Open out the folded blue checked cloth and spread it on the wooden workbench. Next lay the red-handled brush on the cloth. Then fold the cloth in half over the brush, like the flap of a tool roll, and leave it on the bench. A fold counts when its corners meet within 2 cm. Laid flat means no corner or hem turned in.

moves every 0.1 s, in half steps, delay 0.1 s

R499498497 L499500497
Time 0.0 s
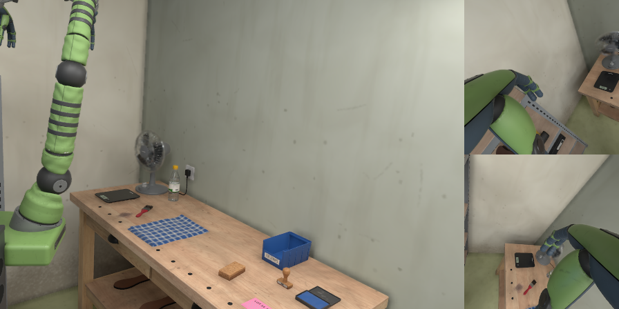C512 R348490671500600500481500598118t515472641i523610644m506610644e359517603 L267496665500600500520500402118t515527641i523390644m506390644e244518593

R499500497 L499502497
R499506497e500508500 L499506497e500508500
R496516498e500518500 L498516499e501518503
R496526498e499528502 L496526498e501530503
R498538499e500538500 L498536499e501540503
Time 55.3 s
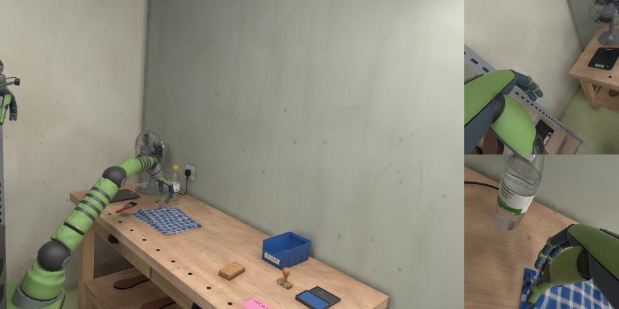C512 R420688774493600497590507543040t515513647i523568644m506569644e380628669 L267575665500600500520500402118t515527641i523390644m506390644e244597593

R493486456500548500500
R493490451500548500500e493486490
R494492449498548499500
R492494448498548499500
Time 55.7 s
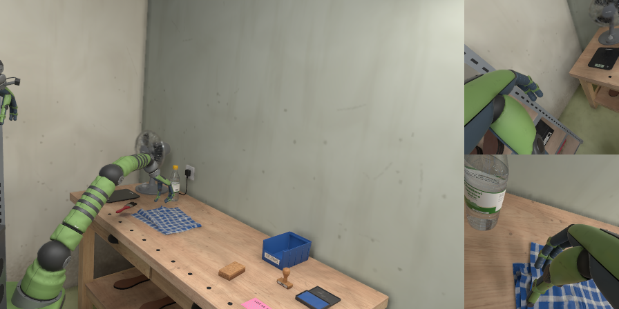C512 R419686768493600500598507517040t515513647i523568644m506569644e378626667 L267575665500600499520500402118t515527641i523390644m506390644e244597593

R495494452500548500500
R496496459500548500500
R500498470502548501500
R502498481504546500500
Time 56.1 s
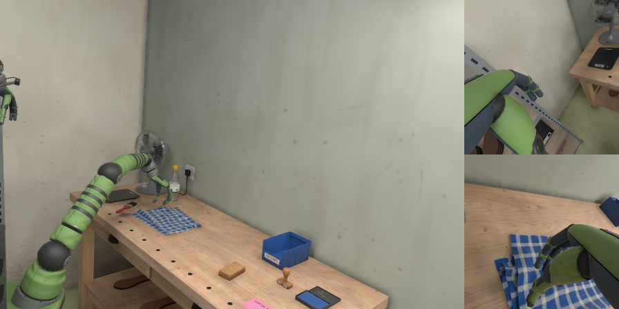C512 R418686760493600502599507489040t515513647i523568644m506569644e377625667 L267575665500600500520500402118t515527641i523390644m506390644e244597593

R502498490506546501500
R501498494506546501500
R504498495506548501500
R503500497506548501500
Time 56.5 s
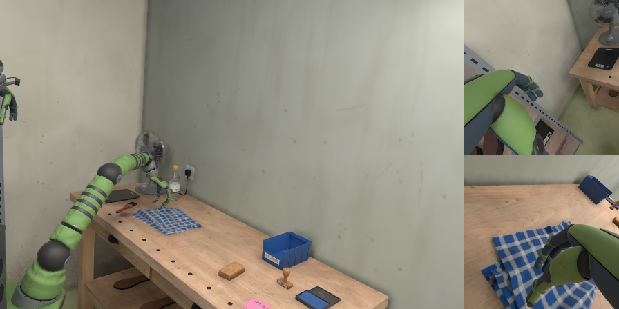C512 R419686759494600507593508464040t515513647i523568644m506569644e376628670 L267575665500600500520500402118t515527641i523390644m506390644e244597593

R503500497507548499500
R503500497505548498500
R503500497505548498500
R503500497506548501500
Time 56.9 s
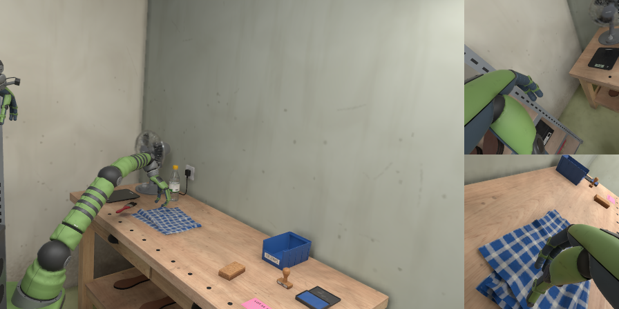C512 R420686759497599512579510440040t515513647i523568644m506569644e375633676 L267575665500600500520500402118t515527641i523390644m506390644e244597593

R503500497506546501500
R503500497506546501500
R501500498504538500500
R501500498504526500500
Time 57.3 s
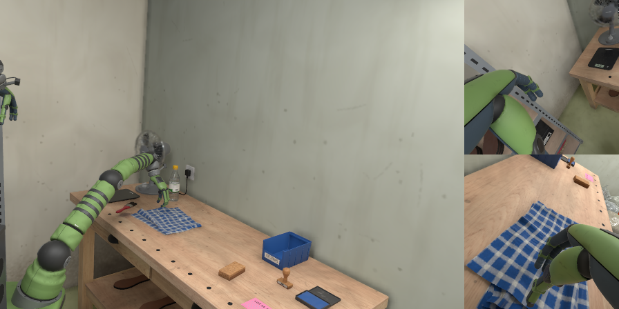C512 R421687759500599516561512422040t515513647i523568644m506569644e375639680 L267575665500600500520500402118t515527641i523390644m506390644e244597593

hold
hold
R499496497500500500500
hold
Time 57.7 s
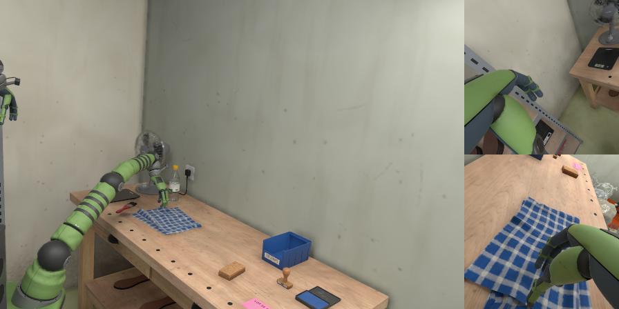C512 R421687760502599517554513417040t515513647i523568644m506569644e375640681 L267575665500600500520500402118t515527641i523390644m506390644e244597593

hold
R501518494495500502500
R500538489489500504500
R500550489486500507500
R501546494486500507500
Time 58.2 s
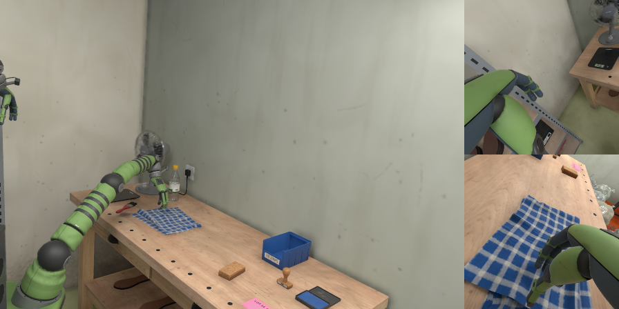C512 R421692758500599512554510417040t515513647i523568644m506569644e376643683 L267575665500600500520500402118t515527641i523390644m506390644e244597593

R499536497489500506500
R499530497491500505500
R499518497494500504500
hold
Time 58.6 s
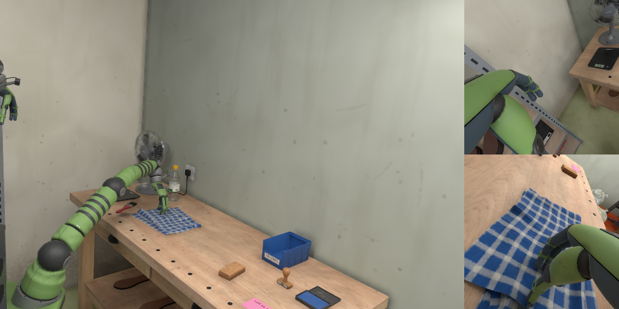C512 R421697758497600507554507416040t515513647i523568644m506568644e376648686 L267575665500600500520500402118t515527641i523390644m506390644e244597593

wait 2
Ri500502500
hold
Rt500505500i500496500m500495500
Ri500497501
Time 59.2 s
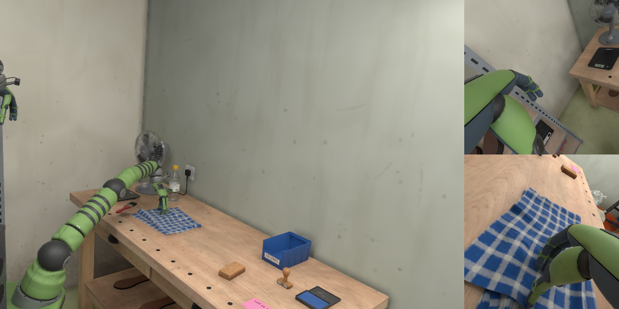C512 R421697758496600506554507416040t515513647i523567643m506568643e377649686 L267575665500600500520500402118t515527641i523390644m506390644e244597593

Ri500497500
Rt500505500i500496500m500495500
Rt500505500i500496500m500495500
R498502499t500505500i500496500m500495500
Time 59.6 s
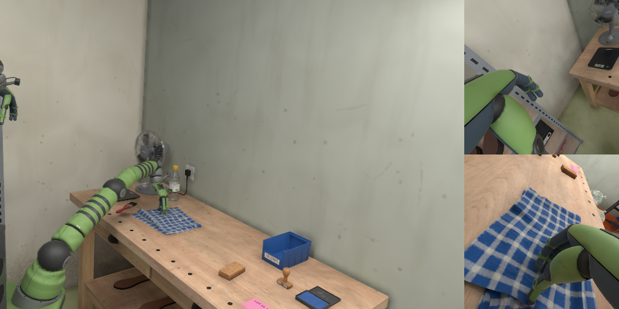C512 R421697758496600506554507416030t515517647i523563643m506561643e377649686 L267575665500600500520500402118t515527641i523390644m506390644e244597593

Rt500505500i500496500m500495500
Rt500505500i500496500m500495500
Rt500505500i500496500m500495500
Rt500505500i500496500m500495500
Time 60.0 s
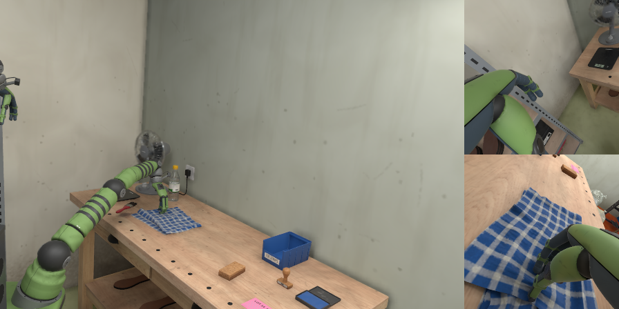C512 R421697758496600506554507416021t515521647i523558643m506555644e377649686 L267575665500600500520500402118t515527641i523390644m506390644e244597593

Rt500501500i500496500m500495500
Ri500496500m500495500
Ri500495500m500495500
Ri500495500m500495500
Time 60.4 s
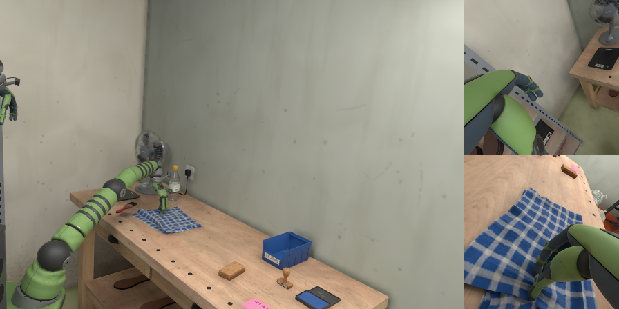C512 R421697758496600506554507416015t515521647i523554644m506549644e377649686 L267575665500600500520500402118t515527641i523390644m506390644e244597593

Ri500495500m500495500
Ri500495500m500495500
Ri500495500m500496500
Ri500494500
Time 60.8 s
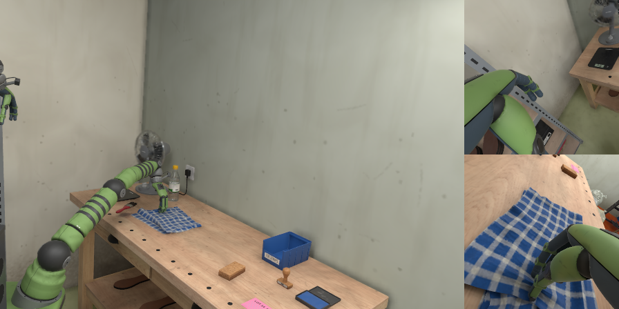C512 R421697758496600506554507416009t515521647i523548644m506542644e377649686 L267575665500600500520500402118t515527641i523390644m506390644e244597593

Ri500494500
hold
Rt500506500i499498498m500498499
Rt501511500i498496497m500497498
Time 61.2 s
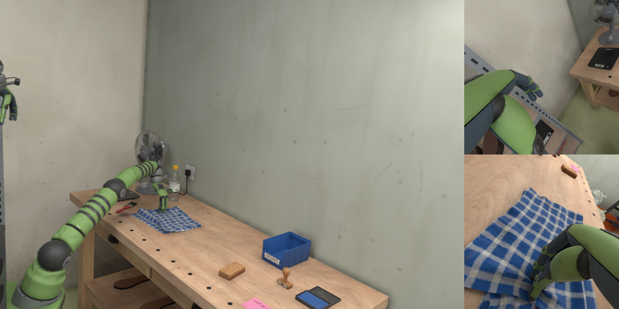C512 R421697758496600506554507416006t515521647i524543644m506541644e377649686 L267575665500600500520500402118t515527641i523390644m506390644e244597593

Rt501514500i498494496m500496498
Rt501513500
hold
Rt501512500i498495498
hold
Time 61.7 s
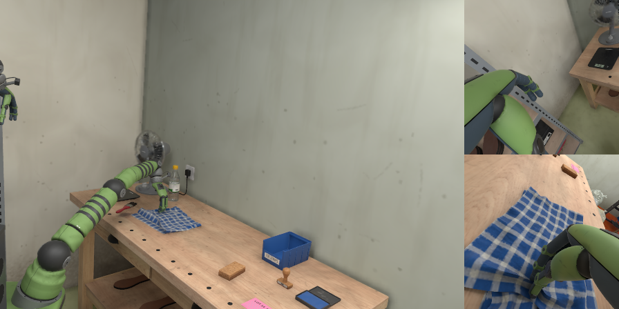C512 R421697758496600506554507416001t515525646i523541643m507540643e377649686 L267575665500600500520500402118t515527641i523390644m506390644e244597593

hold
R505484489
R511466481
R519448471t501512500
R520440469t501512500
R515452476
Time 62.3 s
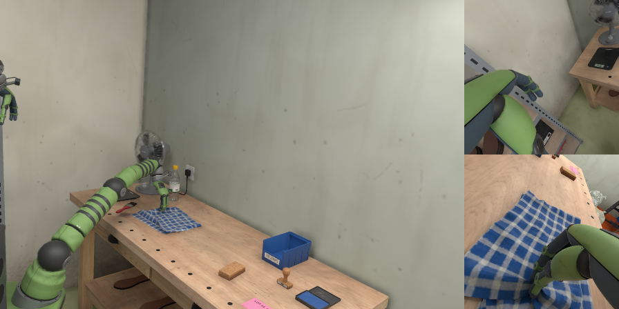C512 R423693755496600506554507416000t515526647i522541642m507540644e378646684 L267575665500600499520500402118t515527641i523390644m506390644e244597593

hold
hold
hold
hold
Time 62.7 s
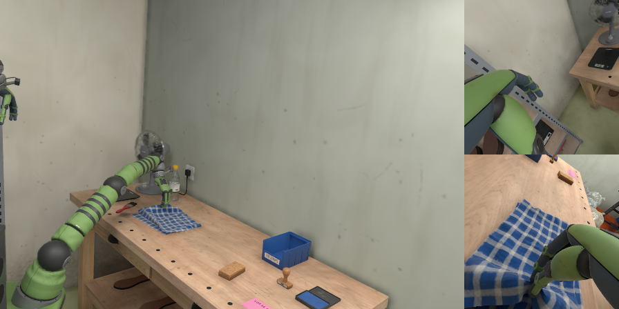C512 R425688753496600506554507416000t515526647i522541642m507540644e378645683 L267575665500600500520500402118t515527641i523390644m506390644e244597593

hold
hold
R500496496
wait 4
R512472479502496501500
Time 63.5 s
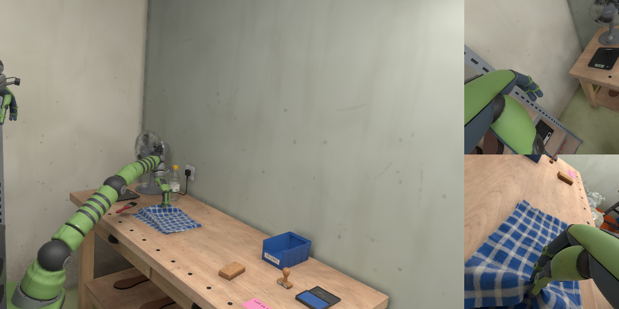C512 R425688753496600506554507416000t515526647i522541642m507540644e378645683 L267575665500600500520500402118t515527641i523390644m506390644e244597593

R524444460504494502500
R540412439505490502500
R547396429505488502500
R552390422505488502500
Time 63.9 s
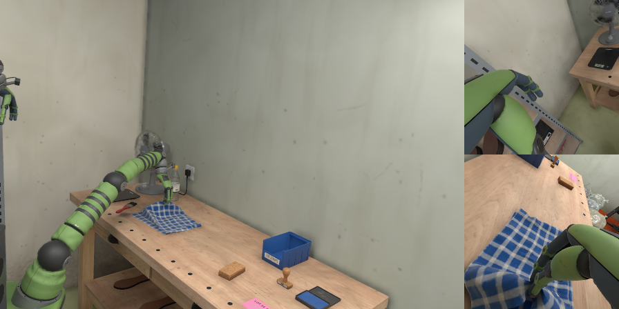C512 R430677745495600508557510419000t515526647i522541642m507540644e380635675 L267575665500600499520500402118t515527641i523390644m506390644e244597593

R555390419505488504500
R561394416507490505500
R565400413507490505500
R571406409508492506500
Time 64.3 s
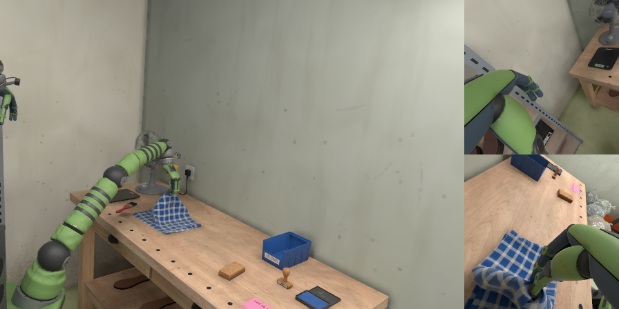C512 R440660732491599511562514423000t515526647i522541642m507540644e384627665 L267575665500600499520500402118t515527641i523390644m506390644e244597593

R574414406509494509500
R580422402509496509500
R584432399509498509500
R588448395509498509500
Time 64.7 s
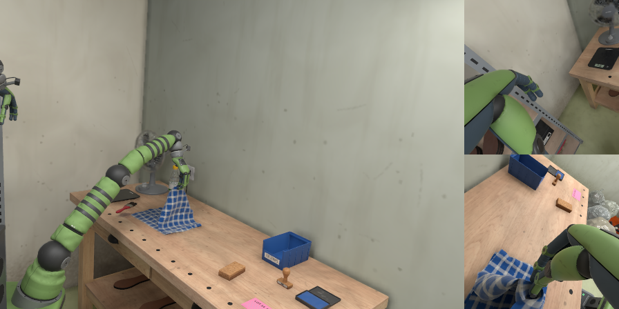C512 R453647717486598516563521426000t515526647i522541643m507540644e390624657 L267575665500600499520500402118t515527641i523390644m506390644e244597593

R592466392511498509500i498495498
R594486391511496509500
R594506391511496509500
R592528392511498509500
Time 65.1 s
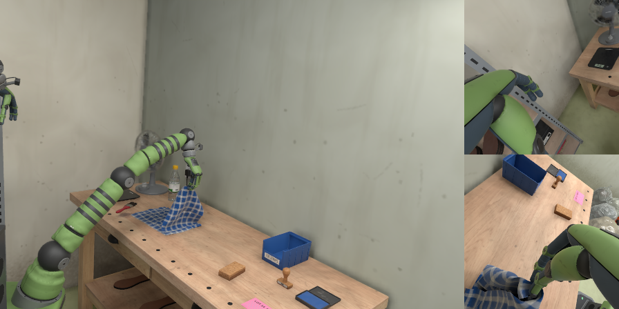C512 R468644700480596521563529428000t515526647i522541643m507540644e397623648 L267575665500600499520500402118t515527641i523390644m506390644e244597593

R590544395510498507500e532486427
R587558398510498507500
R583566401510498507500
R582574403509498509500
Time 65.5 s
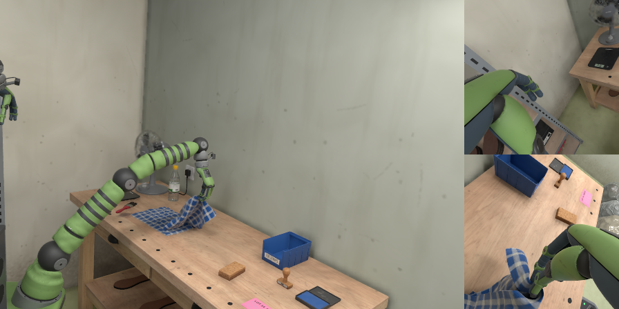C512 R482652684475593526563536431000t515526647i522541643m507540644e403621637 L267575665500600499520500402118t515527641i523390644m506390644e244597593

R579580406511498509500
R576588411511498509500
R572594416512498507500
R569600419510498507500
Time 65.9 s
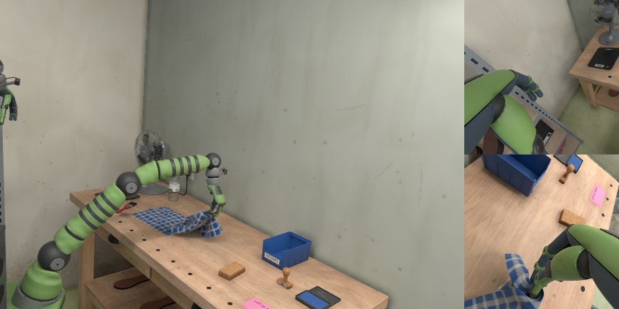C512 R495666670469590532561544434000t515526647i522541643m507541644e409624631 L267575665500600499520500402118t515527641i523390644m506390644e244597593

R565602422510498507500
R561600426509498509500
R556596433509498509500
R547580444508498506500
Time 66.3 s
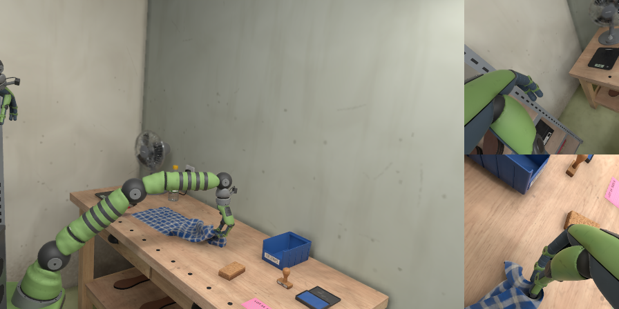C512 R505683658464586536560551438000t514526647i522541643m507541644e416630627 L267575665500600500520500402118t515527641i523390644m506390644e244597593

R537562455505498502500
R529546465504498502500
R523536473504498502500
R514524482
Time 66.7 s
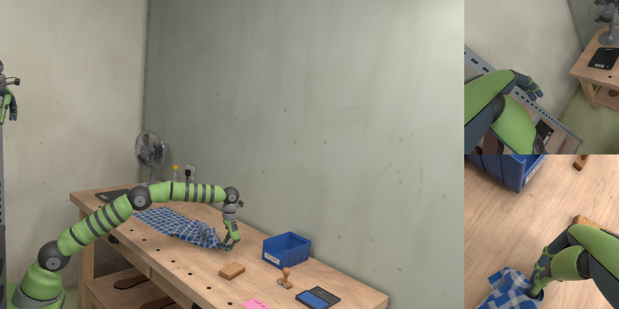C512 R511693652462584538559554440000t514526647i522541643m507541644e421635625 L267575665500600500520500402118t515527641i523390644m506390644e244597593

hold
R500502496500500500500
hold
hold
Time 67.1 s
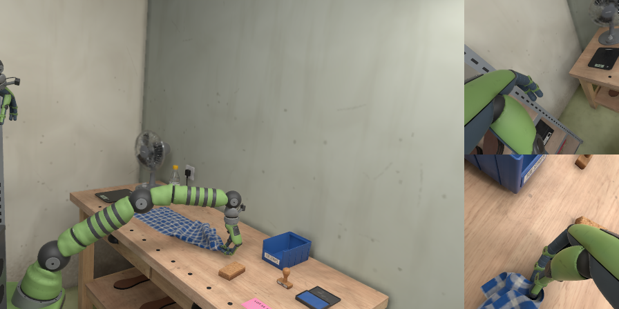C512 R512694650462584539559554441000t514526647i522541643m507541644e422637624 L267575665500600500520500402118t515527641i523390644m506390644e244597593

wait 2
R498496499t501510500i500497498m499498498
Rt501503500i501507500m500508500
Rt500495500i501518501m500516500
Rt500491500i500519501m500521501
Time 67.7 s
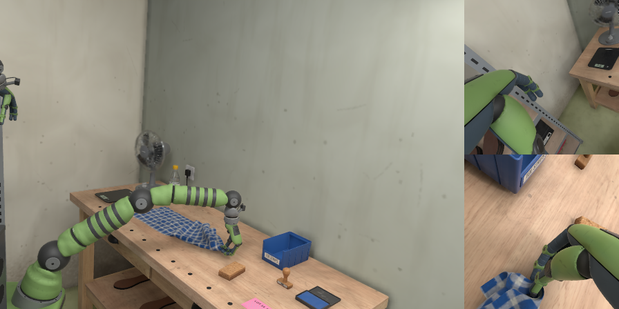C512 R512694650462584539559554440006t515527647i523549643m506548643e422637624 L267575665500600500520500402118t515527641i523390644m506390644e244597593

Rt500491500i500515501m500514500
Ri500507500m500508500
hold
Rm500501500
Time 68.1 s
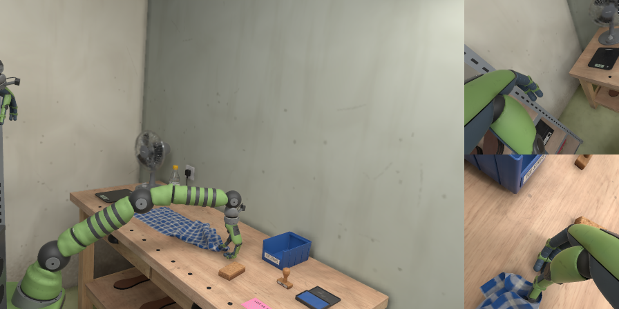C512 R512694650462584539559554440030t515518647i523563644m506564644e422637624 L267575665500600500520500402118t515527641i523390644m506390644e244597593

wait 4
R507494490493500495500
R520486474485500485500
R529464465481494479500
R528432466485480476500
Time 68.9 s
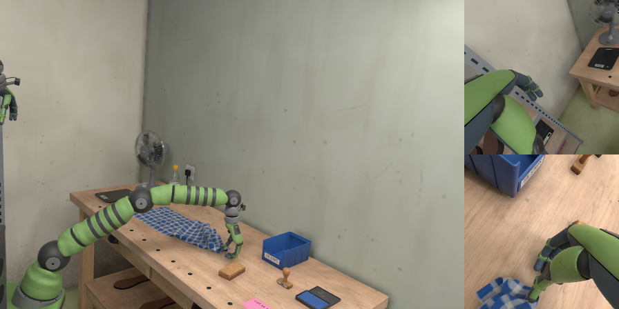C512 R515693647467588533563547438030t515518647i523563644m506564644e422636625 L267575665500600500520500402118t515527641i523390644m506390644e244597593

R516416488488468477500
R499420517491460481500
R478440554493456482500
R462464586495454482500
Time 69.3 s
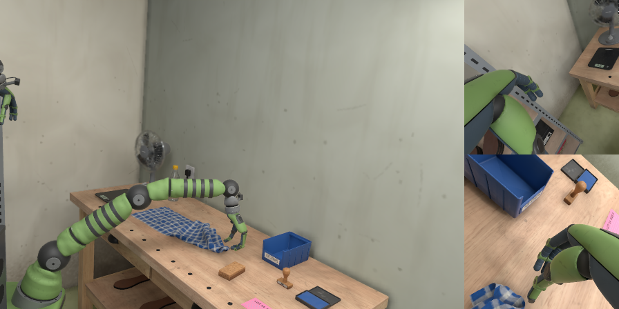C512 R516681648472593522579535449030t515518647i523563644m506564644e418631625 L267575665500600500520500402118t515527641i523390644m506390644e244597593

R450482607497454483500
R446494618497454483500
R443496619497454483500
R443498619497454483500
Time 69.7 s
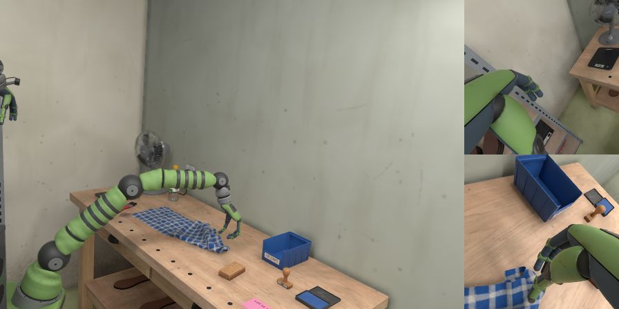C512 R509679665477596513592526471030t515518647i523563644m506564644e408623629 L267575665500600500520500402118t515527641i523390644m506390644e244597593

R443496619495456482500
R443496619495456482500
R442496621497456483500
R443496619497454483500e479488513
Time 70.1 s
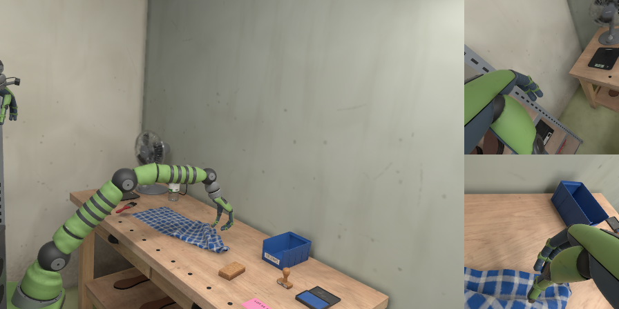C512 R500679685484599504599516495030t515518647i523563644m506564644e402618631 L267575665500600500520500402118t515527641i523390644m506390644e244597593

R445498615496456485500
R447498606496458485500
R457498582497468488500
R474496550499480493500
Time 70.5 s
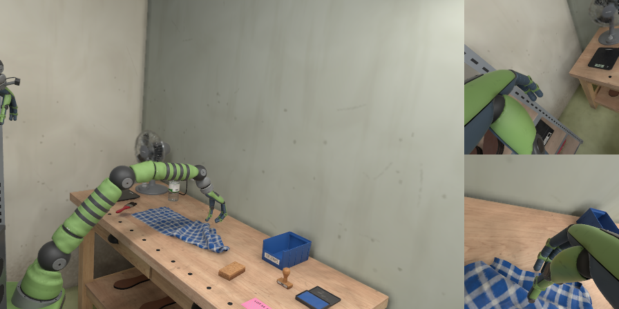C512 R492679702492600499598508518030t515518647i523563644m506564644e399617634 L267575665500600500520500402118t515527641i523390644m506390644e244597593

hold
hold
hold
hold
R500502500501486498500
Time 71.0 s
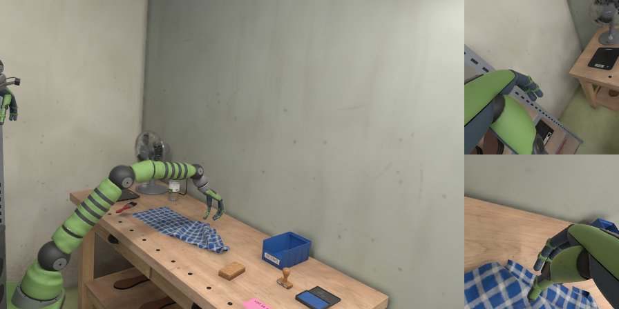C512 R491679705493600498597507522030t515518647i523563644m506564644e399617635 L267575665500600500520500402118t515527641i523390644m506390644e244597593

R503504503501470498500
R505508504499456497500
R507508505501452498500
R507508505502452496500
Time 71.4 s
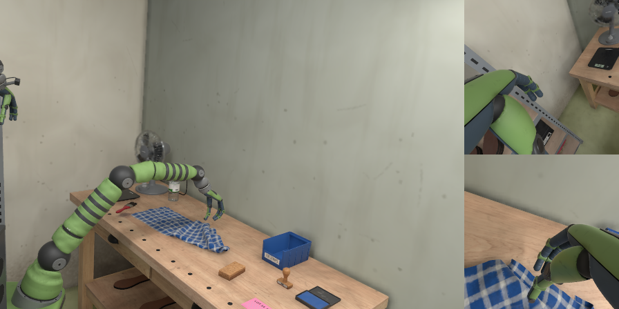C512 R492681706495600497591506541030t515518647i523563644m506564644e400618633 L267575665500600500520500402118t515527641i523390644m506390644e244597593

R504508506502452496500
R504508506500452496500
R505508504499450497500
R507508505499450497500
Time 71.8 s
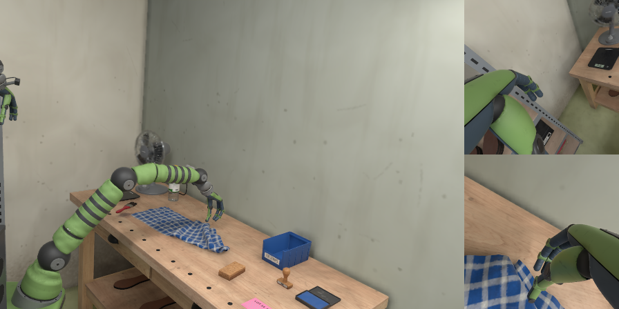C512 R493682707498600496577505564030t515518647i523563644m506564644e403619631 L267575665500600500520500402118t515527641i523390644m506390644e244597593

R507508505501450498500
R504508506502452496500
R505508504502452496500
R505508504500452496500
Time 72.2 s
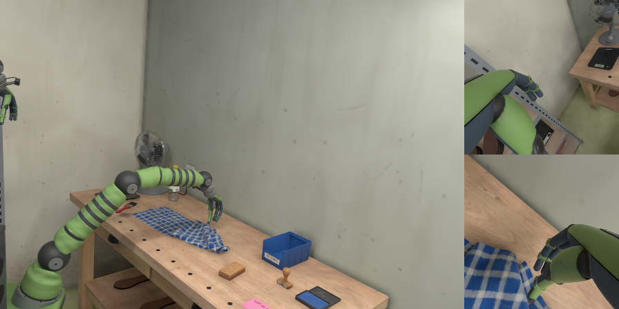C512 R494684708501600495556503583030t515518647i523563644m506564644e407622630 L267575665500600500520500402118t515527641i523390644m506390644e244597593

R507508505499450497500
R506508507499450497500
R507508505501450498500
R505508504501452498500
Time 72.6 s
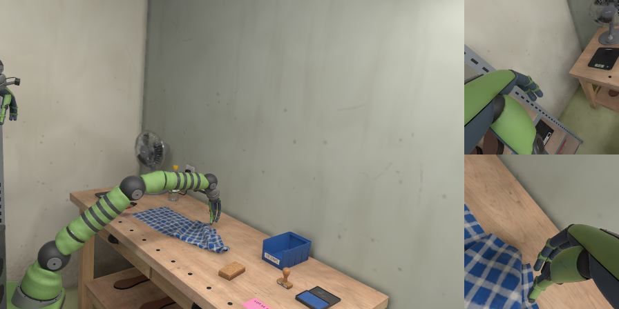C512 R496686710504600495531503595030t515518647i523563644m506564644e413628630 L267575665500600500520500402118t515527641i523390644m506390644e244597593

R505508504501452498500
R505508504499452497500
R504510506499452497500
R505510504499450497500
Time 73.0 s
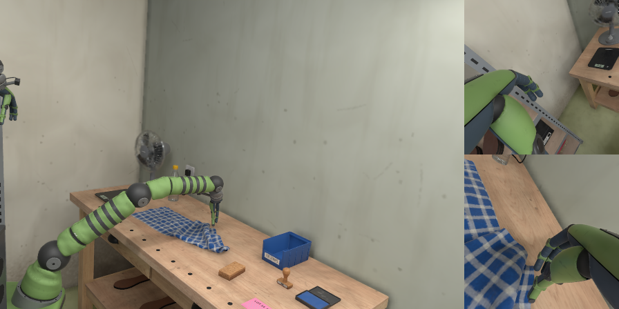C512 R497688711506600496504503600030t515518647i523563644m506564644e419635632 L267575665500600500520500402118t515527641i523390644m506390644e244597593

R505508504501454498500
R504506502501466498500
hold
hold
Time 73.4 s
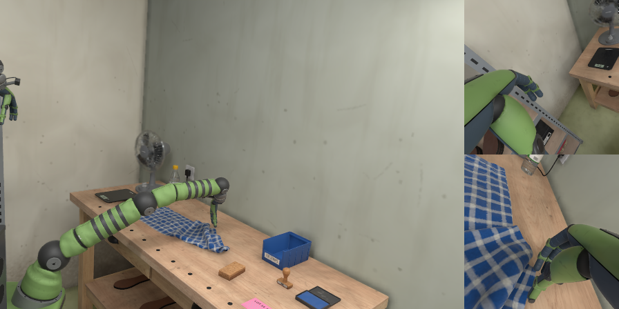C512 R498689711508600498482503598030t515518647i523563644m506564644e424644636 L267575665500600500520500402118t515527641i523390644m506390644e244597593

hold
hold
R498498499
R498506499499500502500
R498524499496502505500
